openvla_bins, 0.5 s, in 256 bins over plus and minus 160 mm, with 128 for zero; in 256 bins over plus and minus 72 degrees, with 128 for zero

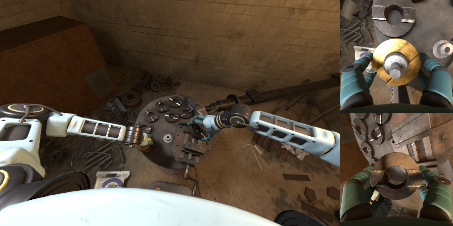R 142 83 578, -46 33 82, 64 76 5, 90, tips 19 -53 132, 19 53 132, -19 52 132, -19 -53 132. L -159 170 668, -4 35 94, 99 -12 9, 90, tips 19 53 131, 19 -54 131, -19 -51 132, -19 50 132. Base. Head 9 54. Camera 1471, 0 -59 -81

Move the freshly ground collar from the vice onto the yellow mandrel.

116 121 113 118 101 173 172 128 128 128 128 128 128 128 128 128 128 128 128 128 128 128 128 128 128 172 128 128 128 128 128 128 128 128 128 128 128 128 128 128 128 128 128
